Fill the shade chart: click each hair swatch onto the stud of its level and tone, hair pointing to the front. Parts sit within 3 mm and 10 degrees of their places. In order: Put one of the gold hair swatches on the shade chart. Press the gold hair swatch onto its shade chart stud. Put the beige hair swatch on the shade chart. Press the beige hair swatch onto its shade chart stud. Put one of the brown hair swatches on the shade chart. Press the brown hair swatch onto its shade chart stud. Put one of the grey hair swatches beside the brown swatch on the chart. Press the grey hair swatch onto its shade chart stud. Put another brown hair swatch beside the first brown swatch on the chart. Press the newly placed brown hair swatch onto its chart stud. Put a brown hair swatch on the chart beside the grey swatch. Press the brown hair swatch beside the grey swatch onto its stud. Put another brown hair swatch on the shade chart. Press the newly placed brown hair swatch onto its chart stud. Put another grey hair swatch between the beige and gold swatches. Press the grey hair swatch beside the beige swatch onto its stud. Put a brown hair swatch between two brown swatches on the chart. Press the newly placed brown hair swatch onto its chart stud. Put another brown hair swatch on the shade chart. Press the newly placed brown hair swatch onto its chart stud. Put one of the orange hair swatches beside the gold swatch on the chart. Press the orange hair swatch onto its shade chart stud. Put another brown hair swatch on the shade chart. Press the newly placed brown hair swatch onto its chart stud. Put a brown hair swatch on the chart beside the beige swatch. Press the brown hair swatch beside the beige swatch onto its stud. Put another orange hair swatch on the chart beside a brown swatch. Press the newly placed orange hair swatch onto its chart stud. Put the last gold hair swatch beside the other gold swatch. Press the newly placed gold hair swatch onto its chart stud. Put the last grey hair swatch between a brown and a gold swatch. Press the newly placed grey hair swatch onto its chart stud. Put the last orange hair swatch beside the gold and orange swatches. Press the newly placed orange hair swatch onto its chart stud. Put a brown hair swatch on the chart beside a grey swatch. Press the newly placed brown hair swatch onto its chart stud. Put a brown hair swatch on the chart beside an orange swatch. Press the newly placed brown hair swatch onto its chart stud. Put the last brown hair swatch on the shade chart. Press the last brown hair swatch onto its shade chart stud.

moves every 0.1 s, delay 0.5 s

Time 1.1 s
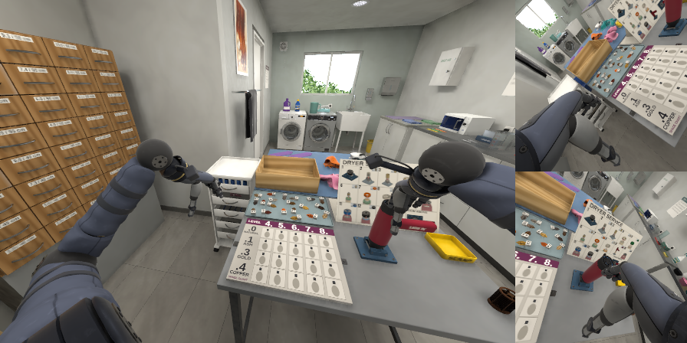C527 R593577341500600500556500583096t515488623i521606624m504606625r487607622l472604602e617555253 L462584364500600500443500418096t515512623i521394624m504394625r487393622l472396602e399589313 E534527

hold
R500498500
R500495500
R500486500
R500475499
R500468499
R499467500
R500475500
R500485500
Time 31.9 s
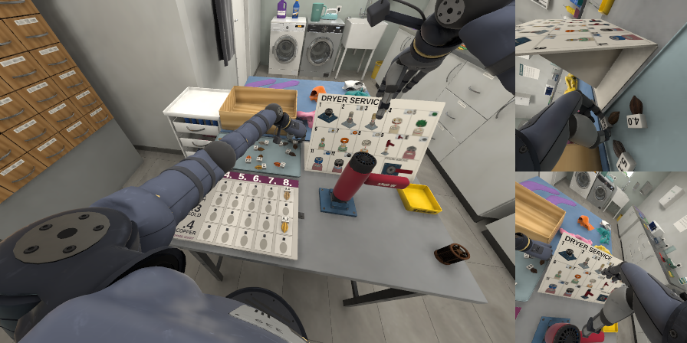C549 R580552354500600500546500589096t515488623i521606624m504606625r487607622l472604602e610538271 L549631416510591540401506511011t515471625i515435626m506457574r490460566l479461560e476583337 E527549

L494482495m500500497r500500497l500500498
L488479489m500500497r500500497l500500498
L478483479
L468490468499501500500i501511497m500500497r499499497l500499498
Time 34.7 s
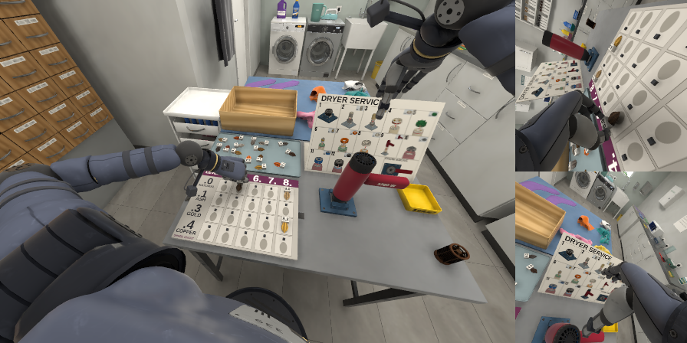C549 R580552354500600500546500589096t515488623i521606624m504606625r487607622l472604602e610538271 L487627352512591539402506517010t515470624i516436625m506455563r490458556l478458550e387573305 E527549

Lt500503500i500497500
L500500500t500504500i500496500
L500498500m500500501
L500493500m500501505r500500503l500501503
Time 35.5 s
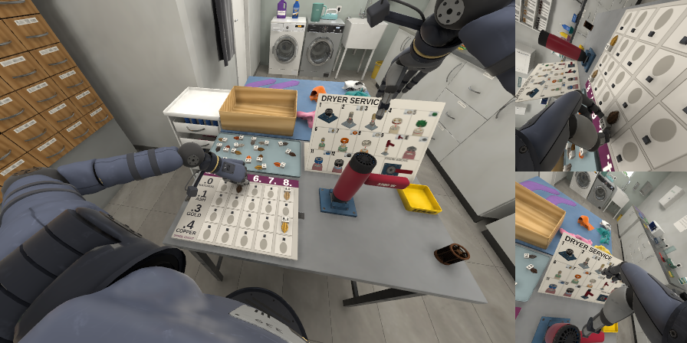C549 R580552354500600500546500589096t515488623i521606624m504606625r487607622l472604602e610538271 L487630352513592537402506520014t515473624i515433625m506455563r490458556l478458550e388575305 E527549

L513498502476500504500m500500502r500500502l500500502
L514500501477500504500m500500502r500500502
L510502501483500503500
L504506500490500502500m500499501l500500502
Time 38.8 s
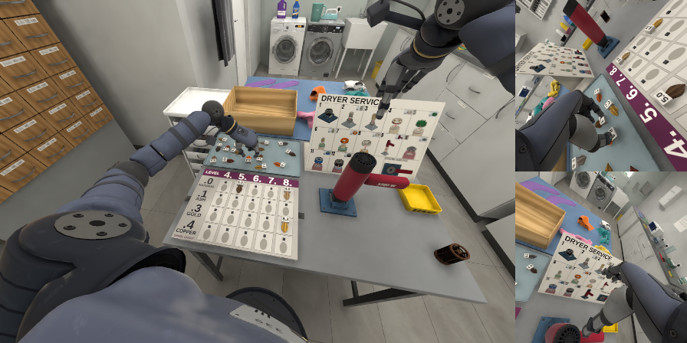C549 R580552354500600500546500589096t515488623i521606624m504606625r487607622l472604602e610538271 L495622385507598517402503518019t515477624i515430625m507457574r490460566l479461560e418590326 E527549

L501511521505500500500
L500511510
L500509504502500500500
hold
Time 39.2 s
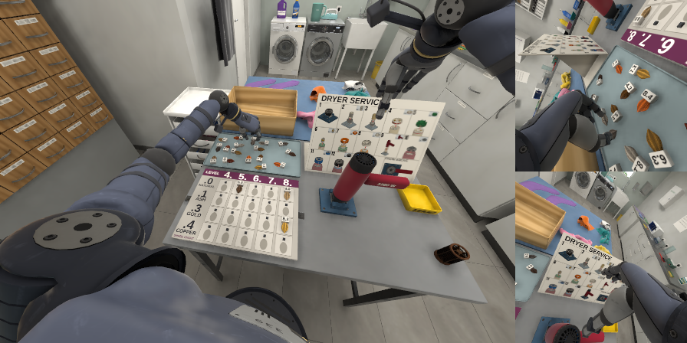C549 R580552354500600500546500589096t515488623i521606624m504606625r487607622l472604602e610538271 L497622412508594533402501521019t515477624i515430625m507457574r490460566l479461560e435587335 E527549

hold
hold
hold
L500506500500499500500
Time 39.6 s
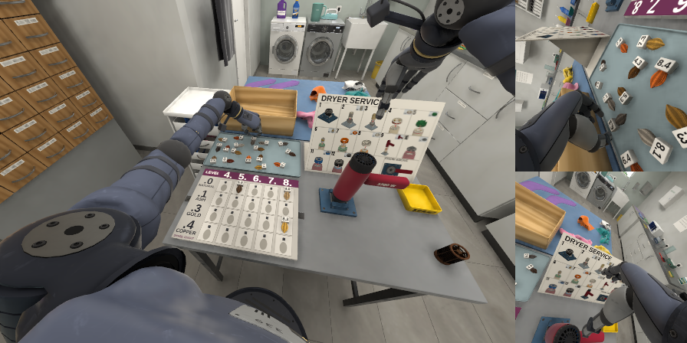C549 R580552354500600500546500589096t515488623i521606624m504606625r487607622l472604602e610538271 L498626422508592539402500521019t515477624i515430625m507457574r490460566l479461560e445584339 E527549

L500511501
L500511501
L500509501
hold
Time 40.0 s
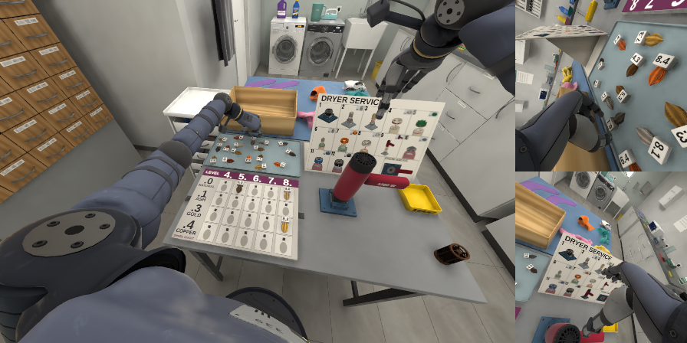C549 R580552354500600500546500589096t515488623i521606624m504606625r487607622l472604602e610538271 L498627423508591540402500521019t515477624i515430625m507457574r490460566l479461560e445584339 E527549

L500501499t500496500i500504500
Lt500495500
L500499500t500495500i500505500
Lt500495500i500505500
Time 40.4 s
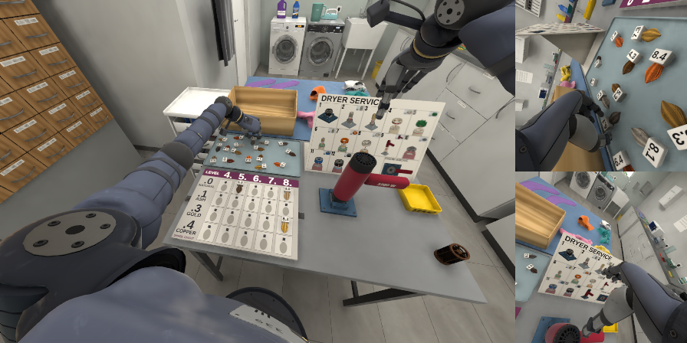C549 R580552354500600500546500589096t515488623i521606624m504606625r487607622l472604602e610538271 L498631423508591540402500520019t515477624i515430625m507457574r490460566l479461560e446585338 E527549

L500498500t500496500i500505500
L500494499t500498500i500503500
L500488498t500496499i500504499l500500499
L500482492t501492497i501508497m500500498r500500498l500500498
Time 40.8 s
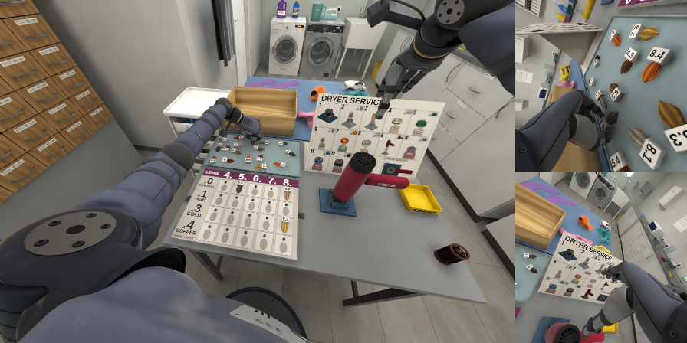C549 R580552354500600500546500589096t515488623i521606624m504606625r487607622l472604602e610538271 L498632423508591540402500520014t515474624i516433625m507457574r490460566l479461560e446586338 E527549

L500478484500499500500t501489496i502511496m500500497r500500497l501500497e475502494
L499482469t501489497m500500497
L500489455m500500497r500500497l501500497
L501495444t501489497m500500497r500500497
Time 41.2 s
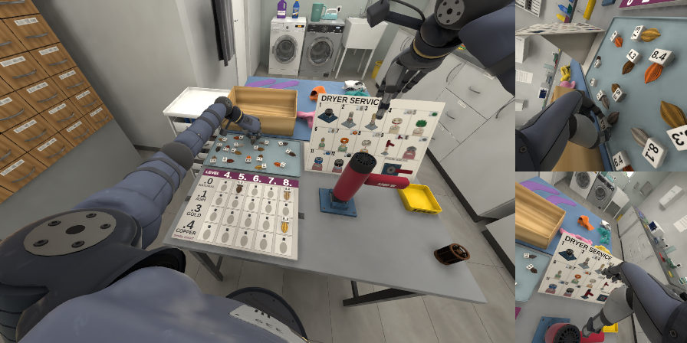C549 R580552354500600500546500589096t515488623i521606624m504606625r487607622l472604602e610538271 L498630423508591540402500520011t515472625i515435626m507457574r490460566l479461560e446585338 E527549

L501498437499499500500m500500497l500500497
L501500433m500500497r500500497
L501500432
L501500433500499500500m500500497r500499497l500499498
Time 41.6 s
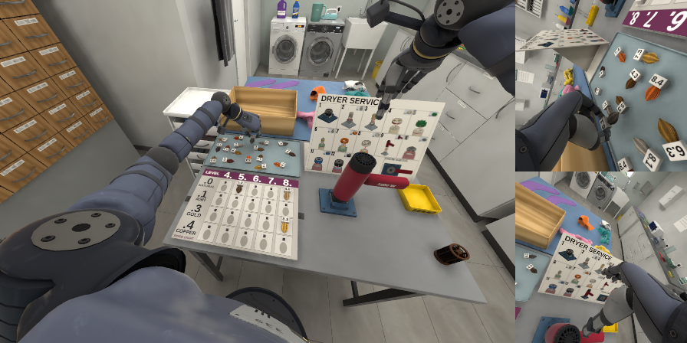C549 R580552354500600500546500589096t515488623i521606624m504606625r487607622l472604602e610538271 L498623415507591540402499519009t515471624i516437625m507456571r490460563l479461557e435587335 E527549

L501501433
L501500433i501511497m500500497
L501500435m500499498r499499499l500499499
L501502441499499500500
